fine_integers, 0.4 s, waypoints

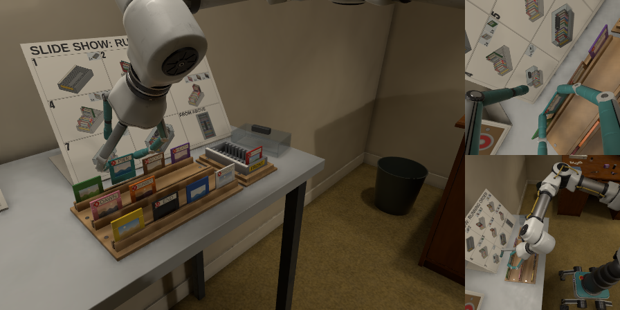R 673 6 88, 67 -3 -74, -74 3 -67, 57, tips 0 -34 199, 31 18 200, -30 18 200. Base. Camera 153 262 350, 60 -67 -45, -75 -67 0
67284,573,8828,-17559,18415,-7116,5716,0,-3413,19927,3057,1827,20030,-3042,1770,19956,0,0,0

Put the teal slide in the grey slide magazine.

63932,-5462,13585,-17568,18422,-7113,5379,0,-3436,19930,2803,1723,19926,-2885,1751,19941,2,2,0
